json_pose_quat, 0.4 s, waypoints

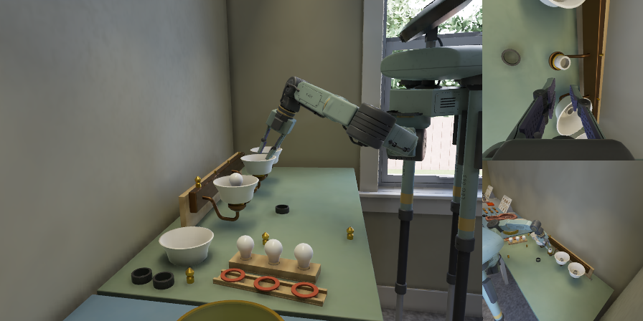R 644 -207 205, 38 -29 -88, 70 -53 48, 26. Base. Camera 1040 1029 454, -23 -95 -21, -97 25 -5
{"arm": {"position": [0.644, -0.207, 0.205], "rotation": [0.224, 0.868, 0.430, 0.110], "gripper": 0.026}, "base": [0.000, 0.000, 0.000]}

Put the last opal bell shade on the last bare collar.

{"arm": {"position": [0.732, -0.083, 0.216], "rotation": [0.213, 0.831, 0.498, 0.126]}}
